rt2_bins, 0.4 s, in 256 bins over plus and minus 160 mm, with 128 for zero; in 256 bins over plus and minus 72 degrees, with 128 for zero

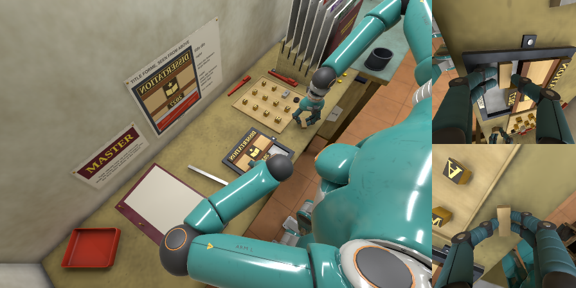R 315 -268 22, 0 0 -100, -78 -63 0, 15, tips 0 -16 144, 12 16 146, -12 16 146. L 324 57 32, 27 -20 -94, 96 -1 28, 23, tips 0 20 144, 12 -20 146, -12 -20 146. Base. Camera 214 351 740, 39 -35 -85, -76 -64 -8

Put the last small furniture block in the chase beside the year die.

0 128 129 149 128 128 128 254 128 126 130 128 129 129 128 129 129 139 129 134 128 128 128 201 128 129 128 128 127 128 128 127 128 128 128 128
